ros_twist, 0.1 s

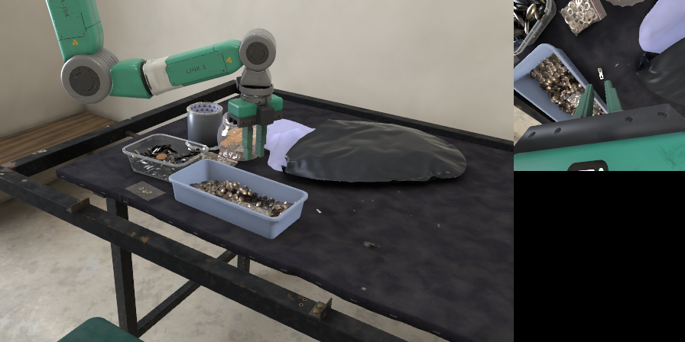R 192 -336 88, 0 0 -100, 93 -38 0, 21. Base. Camera -654 -861 528, 77 47 -44, 54 -84 4

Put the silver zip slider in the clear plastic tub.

twist: {linear: {x: 0.000, y: 0.000, z: 0.000}, angular: {x: 0.00, y: 0.00, z: 0.00}}
gripper: {position: 0.021}
cmd_vel: {linear: {x: 0.000, y: 0.000}, angular: {z: 0.00}}
